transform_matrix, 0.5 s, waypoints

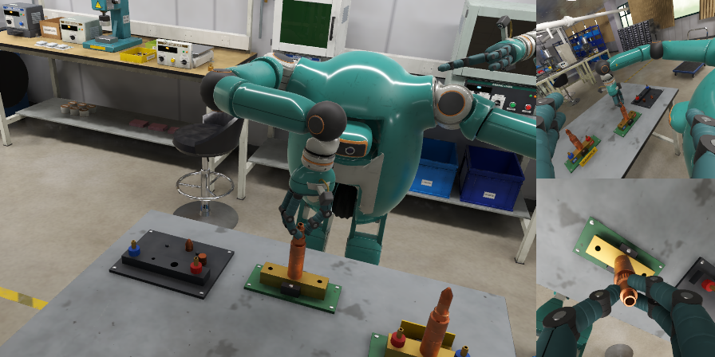R 506 -24 161, 2 -9 -100, 58 -81 8, 7, tips 0 -13 145, 12 10 146, -12 13 147. L 132 241 450, 67 -72 -19, -73 -59 -34, 126, tips 0 75 145, 12 -74 147, -12 -74 147. Base. Camera 1267 120 681, -85 -25 -47, -31 95 6
right matrix: 0.816 0.578 0.021 0.506 0.578 -0.812 -0.085 -0.024 -0.032 0.082 -0.996 0.161; gripper: 0.007; thumb: 0.000 -0.013 0.145; index: 0.012 0.010 0.146; middle: -0.012 0.013 0.147
left matrix: -0.126 -0.732 0.669 0.132 -0.368 -0.592 -0.717 0.241 0.921 -0.337 -0.194 0.450; gripper: 0.126; thumb: 0.000 0.075 0.145; index: 0.012 -0.074 0.147; middle: -0.012 -0.074 0.147
base: 0.000 0.000 0.000

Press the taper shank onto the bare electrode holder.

right matrix: 0.816 0.578 0.022 0.505 0.578 -0.812 -0.085 -0.024 -0.031 0.081 -0.996 0.144; gripper: 0.000; thumb: 0.000 0.005 0.136; index: 0.012 -0.002 0.141; middle: -0.012 -0.003 0.141
